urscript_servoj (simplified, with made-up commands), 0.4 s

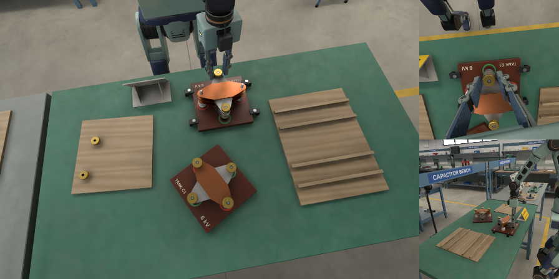R joints -56 22 -41 131 26 35 166, 366 115 101, 0 0 -100, -16 99 0, 37. Torso joints 393. Base. Camera 766 32 602, -33 3 -94, 17 98 -3
servoj([-0.9717, 0.3920, -0.7176, 2.2796, 0.4521, 0.6063, 2.8911])
rq_move(187)
set_torso([0.393])
set_base([0.000, 0.000, 0.0000])

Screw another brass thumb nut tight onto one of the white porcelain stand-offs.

servoj([-1.0271, 0.3433, -0.8021, 2.2672, 0.3990, 0.6676, 2.7458])
